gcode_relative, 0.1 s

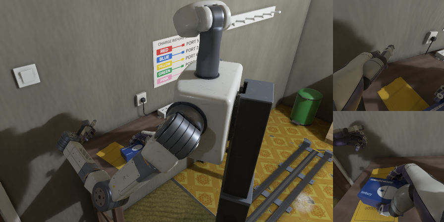R 395 -113 67, 47 62 -63, 85 -51 13, 63, tips 15 8 124, 21 87 125, 4 85 125, -13 84 122, -28 83 109. L 567 -52 135, -38 -61 -70, -79 60 -10, 0, tips 65 -96 80, 23 -80 105, 5 -84 111, -13 -78 106, -31 -68 91. Base. Camera -90 723 905, 30 -79 -54, -93 -36 0

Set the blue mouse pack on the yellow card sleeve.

T1 G91 G1 X-1.3 Y8.7 Z-2.3 A0.0 B0.0 C3.7 S48.5
